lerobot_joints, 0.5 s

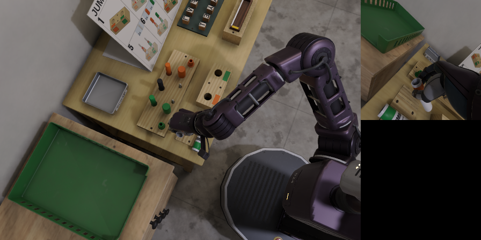R joints 137 22 -120 105 94 -60 79, 504 -11 84, -1 4 -100, 100 3 -1, 18, tips 13 23 104, 19 54 105, 5 54 106, -8 34 49, -18 33 44. Torso joints 397. Base. Camera 412 137 920, 13 -21 -97, -91 -41 -3
{"j1.pos": 137.5, "j2.pos": 22.2, "j3.pos": -120.1, "j4.pos": 105.1, "j5.pos": 94.2, "j6.pos": -59.8, "j7.pos": 79.1, "grip.pos": 23, "thumb_x.pos": 12.8, "thumb_y.pos": 22.7, "thumb_z.pos": 104.4, "index_x.pos": 19.5, "index_y.pos": 53.6, "index_z.pos": 105.1, "middle_x.pos": 5.1, "middle_y.pos": 53.6, "middle_z.pos": 105.5, "ring_x.pos": -8.1, "ring_y.pos": 33.7, "ring_z.pos": 48.7, "little_x.pos": -18.0, "little_y.pos": 33.4, "little_z.pos": 44.2, "t1.pos": 396.7, "forward.pos": 0.0, "left.pos": 0.0, "turn_left.pos": 0.0}

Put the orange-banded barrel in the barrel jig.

{"j1.pos": 137.1, "j2.pos": 40.1, "j3.pos": -115.7, "j4.pos": 107.7, "j5.pos": 101.6, "j6.pos": -51.4, "j7.pos": 72.3, "grip.pos": 4, "thumb_x.pos": 13.5, "thumb_y.pos": 33.5, "thumb_z.pos": 101.5, "index_x.pos": 18.8, "index_y.pos": 49.0, "index_z.pos": 103.9, "middle_x.pos": 4.9, "middle_y.pos": 47.3, "middle_z.pos": 103.3, "ring_x.pos": -8.2, "ring_y.pos": 34.5, "ring_z.pos": 47.9, "little_x.pos": -18.1, "little_y.pos": 35.1, "little_z.pos": 42.4, "t1.pos": 396.9, "forward.pos": 0.0, "left.pos": -0.1, "turn_left.pos": 0.0}
